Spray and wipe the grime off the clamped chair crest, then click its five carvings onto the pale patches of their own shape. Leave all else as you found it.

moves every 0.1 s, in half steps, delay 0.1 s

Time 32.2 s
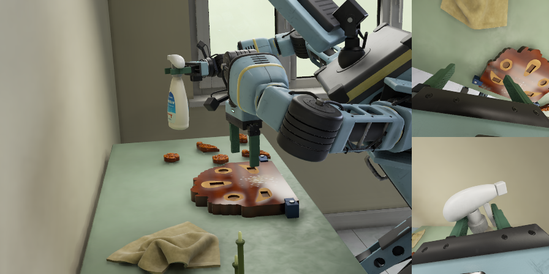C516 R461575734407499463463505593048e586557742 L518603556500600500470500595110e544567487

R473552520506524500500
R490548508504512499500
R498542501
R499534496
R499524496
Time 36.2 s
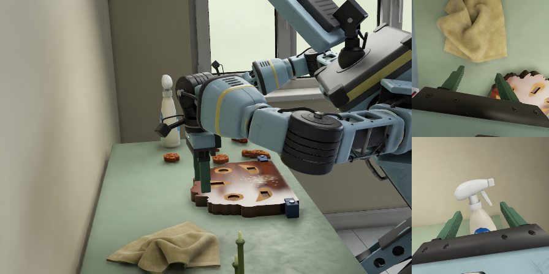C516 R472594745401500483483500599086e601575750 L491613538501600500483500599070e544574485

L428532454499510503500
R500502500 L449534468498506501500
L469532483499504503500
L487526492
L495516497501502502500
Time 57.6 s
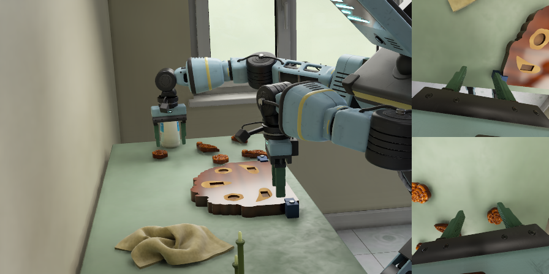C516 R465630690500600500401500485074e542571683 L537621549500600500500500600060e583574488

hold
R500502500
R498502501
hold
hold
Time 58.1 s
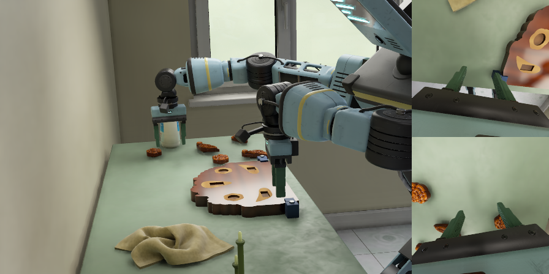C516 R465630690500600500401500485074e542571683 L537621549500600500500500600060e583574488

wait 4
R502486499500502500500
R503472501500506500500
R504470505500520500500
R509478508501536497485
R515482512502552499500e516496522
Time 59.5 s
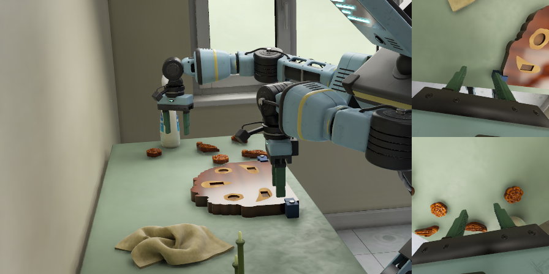C516 R472622695500600500413499548059e549568691 L537621549500600500500500600060e583574488

R529502524499572498500
R529500524500572500500
R529500524500572500500
R529502524499570498500
R529502524501572497500
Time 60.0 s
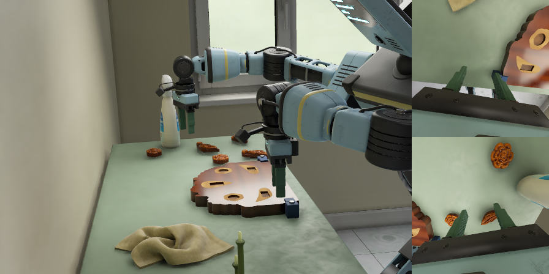C516 R480622702499600500463500593059e557569700 L537621549500600500500500600060e583574488

R529502524502572499500
R529502524500572500500
R529504524500572500500
R528508522499572498500
R526512521499570498500
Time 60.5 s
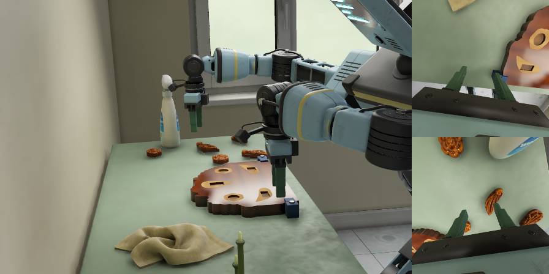C516 R488622709500600500530500595059e565573707 L537621549500600500500500600060e583574488

R523516518500564500500
R518520515500556500500
R511520509500540500500
R506520504500522500500
R501518502500510500500
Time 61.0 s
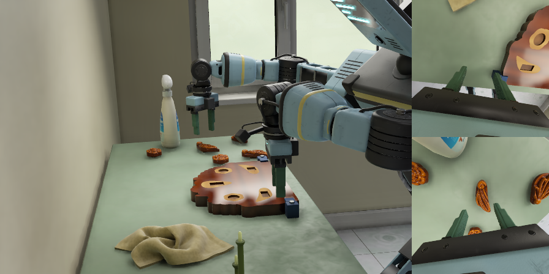C516 R493627713500600500576500565059e571578710 L537621549500600500500500600060e583574488

R500516500
hold
hold
hold
R500520506
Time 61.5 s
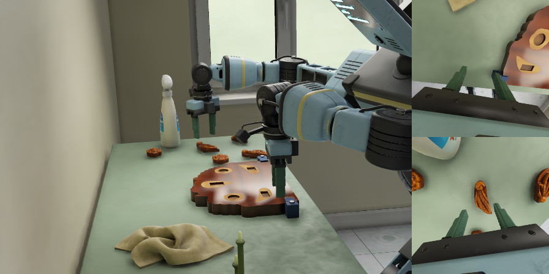C516 R493630713500600500578500562059e571578711 L537621549500600500500500600060e583574488

R499538511
R499548509
R499548504
R501538502500502500500
R500524500
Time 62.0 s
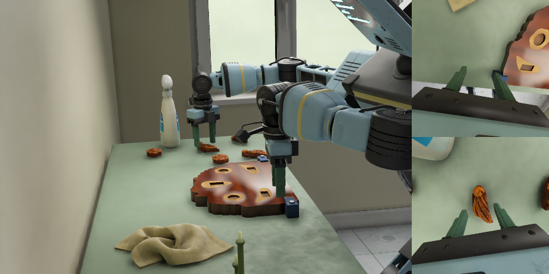C516 R493639715500600500578500562059e570579710 L537621549500600500500500600060e583574488

R500510500500500500500
hold
hold
R500500500500500500460
R500500500500500500460
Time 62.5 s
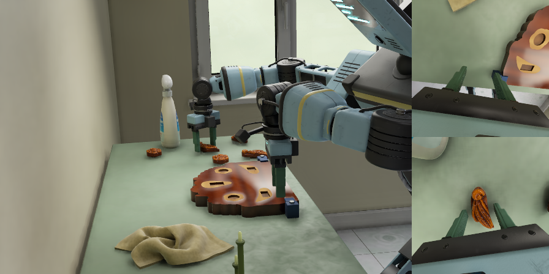C516 R493643715500600500579500562059e570579710 L537621549500600500500500600060e583574488

R500500500500500500460
R500500500500500500490
R500500500500500500490
R500500500500500500490
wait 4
R500480500
R500458500500498500500
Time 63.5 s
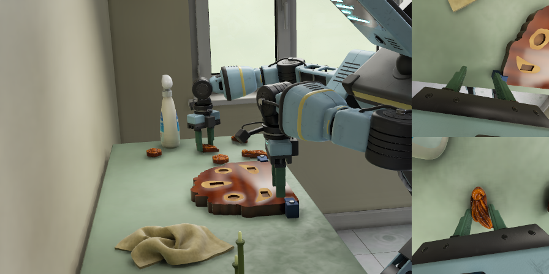C516 R493643715500600500579500562038e570579710 L537621549500600500500500600060e583574488

R501450496500492500500
R503456491500482500500
R510458480500464500500
R516456467500448500500
R522460453500438500500
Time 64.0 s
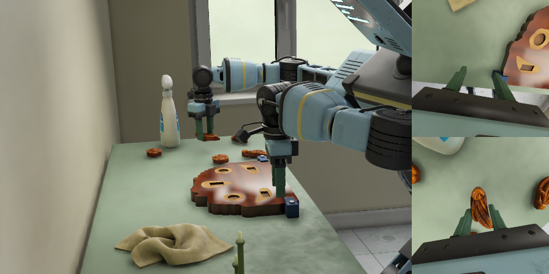C516 R494631713500600500568500573038e572579711 L537621549500600500500500600060e583574488

R527468442500432500500
R529476436500430500500
R532484432499430498500
R532490432499430498500
R532494432497430499500
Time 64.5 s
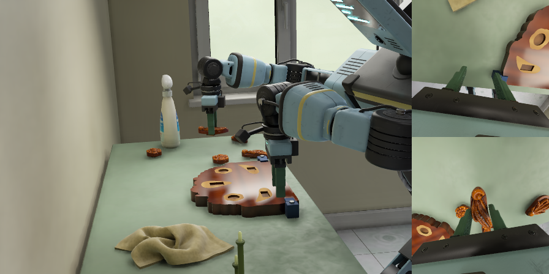C516 R501623697500600501512500599038e576583713 L537621549500600500500500600060e583574488

R534496432497430499500
R534498432500430500500
R532500432500430500500
R532500432497430499500
R532498432497430499500
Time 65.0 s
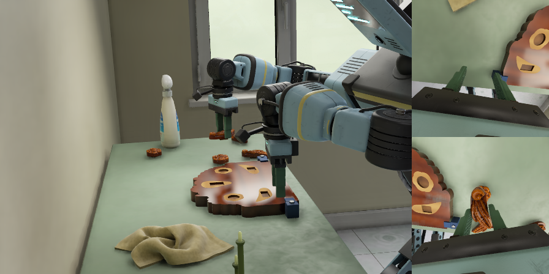C516 R510622679500600501447499585038e577585714 L537621549500600500500500600060e583574488

R532498432500430500500
R532498432500430500500
R532498432497432499500
R530498433497432499500
R533500434498430501500e477476489
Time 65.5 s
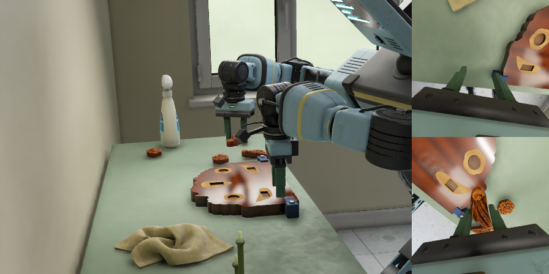C516 R519622660500600500406500534038e574580712 L537621549500600500500500600060e583574488

R532504437498432501500e474480485
R528510440498436501500
R521518455500448500500
R513522475500464500500
R505522490497482499500
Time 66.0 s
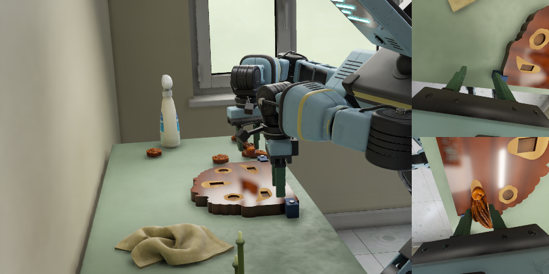C516 R526624643500600501403500474038e568574708 L537621549500600500500500600060e583574488

R503518495497494499500
R500512500
R500506500
R500504500
R500504500
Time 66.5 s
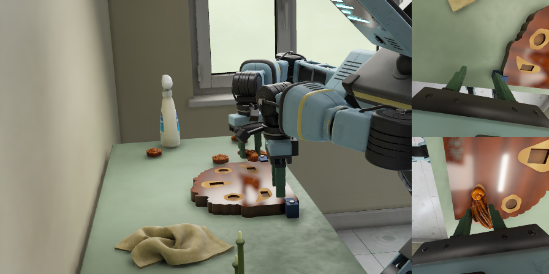C516 R527628642500600499406500466038e567574708 L537621549500600500500500600060e583574488

hold
hold
hold
R501516502
R501530502
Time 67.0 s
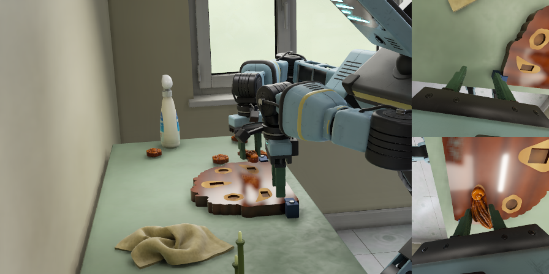C516 R527629642500600500406500466038e567574708 L537621549500600500500500600060e583574488

R501530502
R500520500
R500516500
R500514500
R500514500
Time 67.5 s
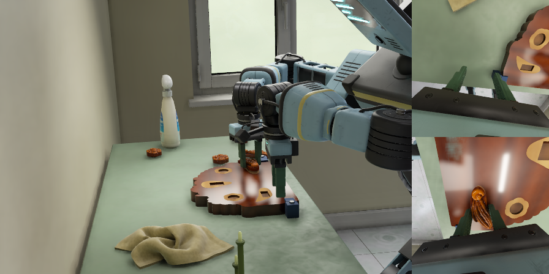C516 R527636642500600500406500466038e567575708 L537621549500600500500500600060e583574488

R500516500
R501510502
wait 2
R501504502
R500502500
R498500501
R498498501
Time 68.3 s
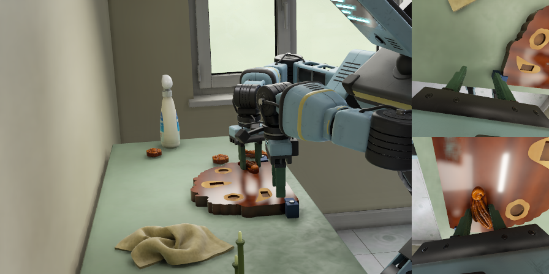C516 R527637642500600500406500466038e567575708 L537621549500600500500500600060e583574488

hold
hold
R500500500500500500514
hold
hold
R500500500
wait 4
R498480501
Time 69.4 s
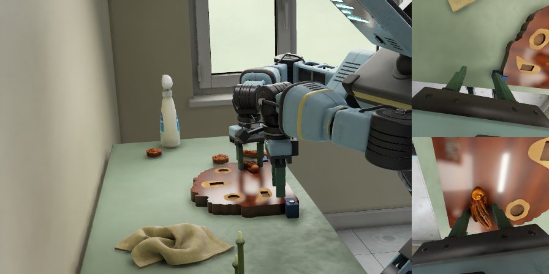C516 R527637642500600500406500466052e567575708 L537621549500600500500500600060e583574488

R497458505500502500523
R487442523500506500500
R473436547500510500500
R458452571499512498500
R446474590502514499500
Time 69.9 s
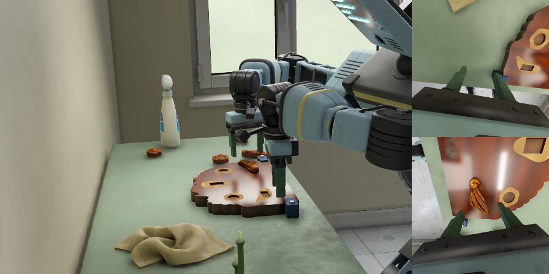C516 R524625647499600500405499470075e570576710 L537621549500600500500500600060e583574488

R440494600502514499500
R444504599500514500500
R449512589500514500500
R458520571503510501500
R472530547503508501500
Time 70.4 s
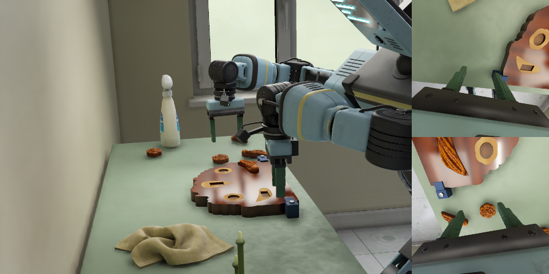C516 R510623672500600499401500483075e575581713 L537621549500600500500500600060e583574488

R485536526
R495530510
R499518503
hold
hold
